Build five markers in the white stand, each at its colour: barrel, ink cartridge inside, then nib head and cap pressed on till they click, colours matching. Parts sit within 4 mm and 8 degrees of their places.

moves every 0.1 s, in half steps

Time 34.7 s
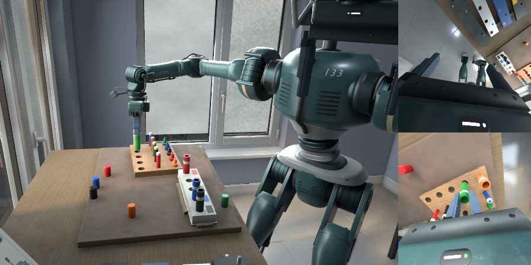C519 R446596517500600500491500600020e497541572 L551524354500600500428500570110e620486378

R522418471
R539428447
R555448428
R562470419
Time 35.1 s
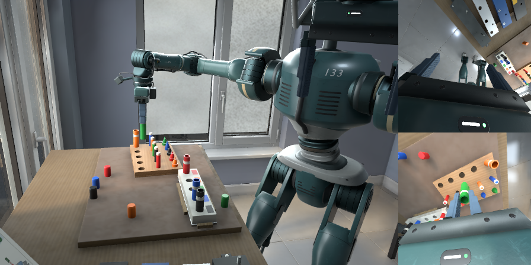C519 R455583505499600500491500600020e494539570 L551524354500600500428500570110e620486378

R566488415
R568500413
R569504412
R569506412e464472446
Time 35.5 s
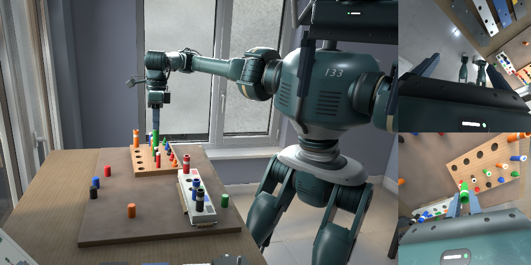C519 R469583487500600501491499600020e487535561 L551524354500600500428500570110e620486378

R567506410e461464438
R566504412497500500500e463464429
R568506413e464466418
R568506413
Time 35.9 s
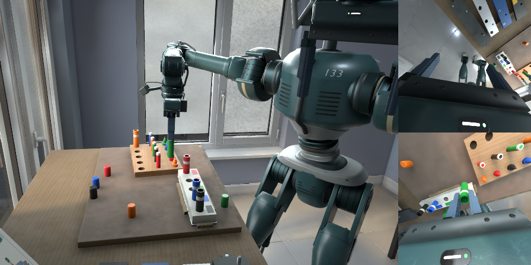C519 R483584469499600500491500600020e479528546 L551524354500600500428500570110e620486378

R569506412
R569508412
R561512421
R551524436498500499500
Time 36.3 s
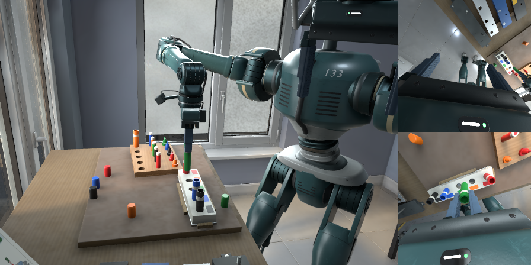C519 R497586452499600501491499600020e473523525 L551524354500600500428500570110e620486378

R534530456
R518532476
R506526492e499504486
R500518500e500500497
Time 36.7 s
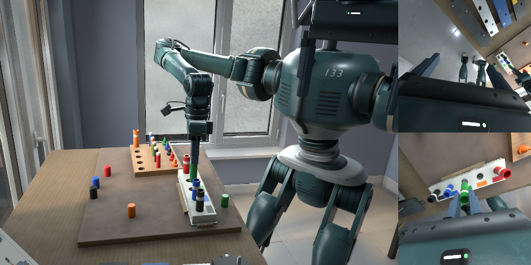C519 R500592448500600500491500600020e473524516 L551523354500600500429500570110e620486378

R500508500
hold
R500500500
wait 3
R499514502
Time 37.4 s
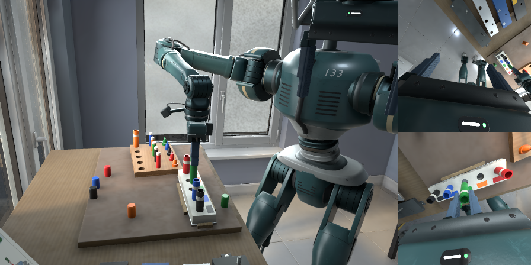C519 R500593448500600500491500600020e473524516 L551524354500600500428500570110e620486378

R497528503
R496532502
R497526500500502500500
R500522500500514500500
